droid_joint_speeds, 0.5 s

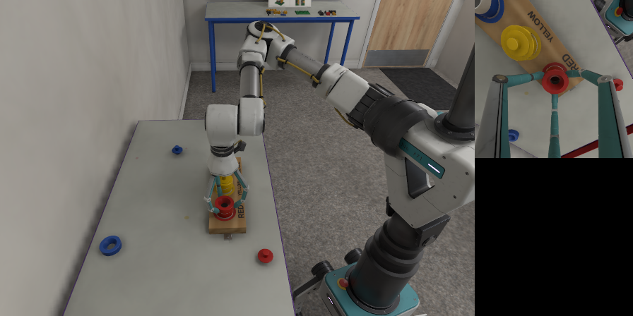R joints -47 119 58 134 98 -78 -23, 495 -247 69, 1 0 -100, 0 100 0, 50, tips 0 -29 198, 29 17 199, -26 18 198. Torso joints 200. Base. Camera 666 316 745, -27 -71 -65, -94 35 0

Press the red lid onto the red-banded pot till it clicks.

[-0.01, 0.00, -0.01, -0.01, -0.01, 0.01, -0.01, 0.80, 0.000, 0.003, -0.004, 0.002, 0.000, 0.002, 0.000, 0.000, 0.003, -0.001, 0.000, 0.000, 0.000]
